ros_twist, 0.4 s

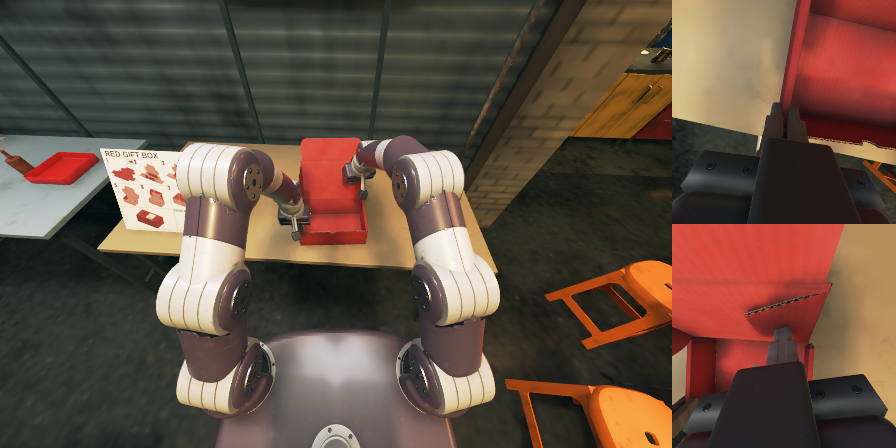R 645 -63 166, 50 13 -86, 24 -97 -1, 0. L 495 127 82, 21 0 -98, 2 -100 0, 9. Base. Head 0 51. Camera 18 0 706, 62 0 -78, 0 -100 0

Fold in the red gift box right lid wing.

right_twist: {linear: {x: -0.107, y: -0.036, z: 0.001}, angular: {x: 0.00, y: 0.00, z: 0.00}}
right_gripper: {position: 0.000}
left_twist: {linear: {x: 0.001, y: 0.000, z: -0.001}, angular: {x: 0.00, y: 0.00, z: 0.00}}
left_gripper: {position: 0.000}
cmd_vel: {linear: {x: 0.000, y: 0.000}, angular: {z: 0.000}}
head: {pan: 0.00, tilt: 0.00}
